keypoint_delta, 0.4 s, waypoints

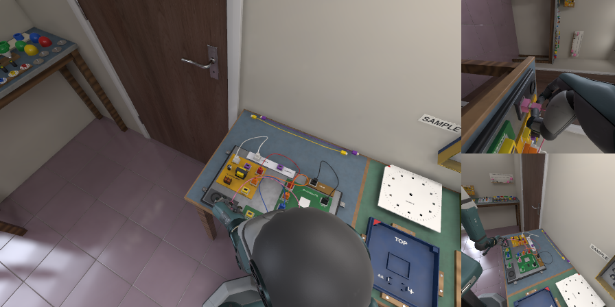R 3 711 248, 28 68 68, -88 -9 46, 3, tips 19 33 107, 18 57 108, 7 45 64. Base. Head 77 58. Camera 743, 0 85 52, 100 0 0

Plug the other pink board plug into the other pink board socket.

R500504501495501502503502498t503526483i505477483m500500499 B500500500 E499500
